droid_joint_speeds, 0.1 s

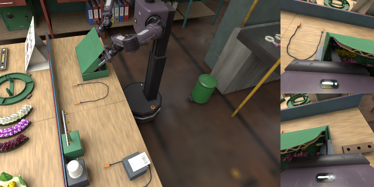R joints 92 70 -126 131 -14 -55 -62, 489 -223 156, 76 -1 -64, -5 -100 -5, 2. L joints 97 35 -122 125 -58 -61 -2, 488 125 155, 77 2 -64, 7 -100 6, 26. Torso joints 834. Base. Camera 680 1289 1187, -29 -57 -76, -93 35 9

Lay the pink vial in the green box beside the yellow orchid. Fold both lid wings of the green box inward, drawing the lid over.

[0.00, 0.00, 0.00, 0.00, -0.01, 0.00, 0.01, 1.00, 0.04, 0.02, -0.03, -0.03, 0.10, 0.04, -0.09, 0.76, 0.000, 0.000, 0.000, 0.00]
